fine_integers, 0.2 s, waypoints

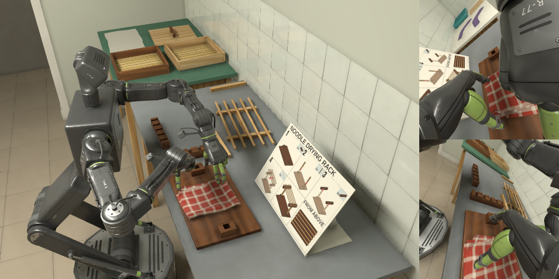R 337 -185 115, 0 7 -100, 25 97 7, 96, tips 15 -12 123, 23 104 125, 6 106 125, -10 40 66, -21 39 59. L 464 -187 117, 1 7 -100, -36 93 6, 96, tips 15 12 123, 23 -102 126, 6 -107 125, -10 -40 66, -21 -39 59. Base. Camera 339 -1410 1166, 8 81 -59, 99 -12 -3
33732,-18519,11461,-3905,-31025,-1101,9600,1516,-1226,12300,2311,10426,12480,633,10598,12514,-1012,4034,6571,-2109,3925,5934,46447,-18723,11726,-5788,30667,1057,9600,1538,1169,12267,2345,-10176,12557,620,-10659,12506,-977,-4025,6588,-2139,-3910,5911,0,0,0

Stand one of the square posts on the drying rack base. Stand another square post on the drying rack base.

33734,-18488,11469,-3910,-31021,-1099,9600,1524,-1222,12301,2330,10604,12457,640,10619,12510,-1018,4023,6568,-2145,3939,5859,46450,-18691,11730,-5787,30663,1055,9600,1630,1158,12280,2387,-10584,12351,637,-10618,12484,-981,-3966,6568,-2159,-3924,5861,40,6022,-597
